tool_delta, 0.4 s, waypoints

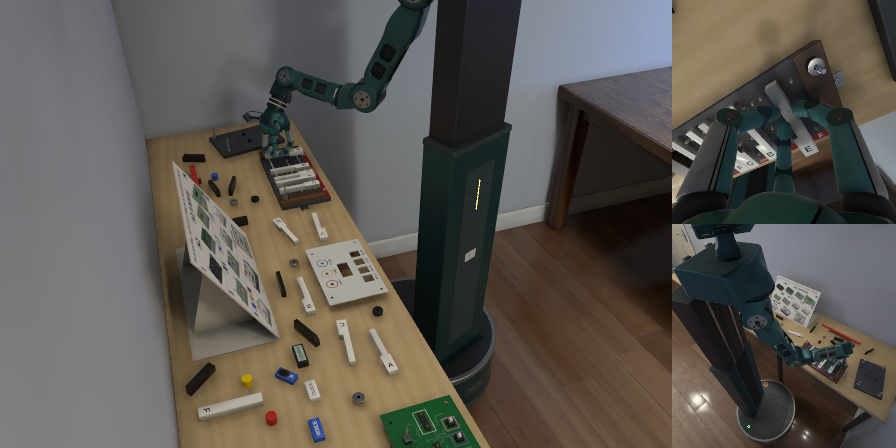R -220 898 1684, -2 100 6, 67 -3 74, 14, tips 0 -13 150, 16 10 152, -11 7 151. Base. Camera 954, -2 58 82, 100 3 0

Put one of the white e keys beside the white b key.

R501501504498500500486t500506497i486492493m509494495 B500500500
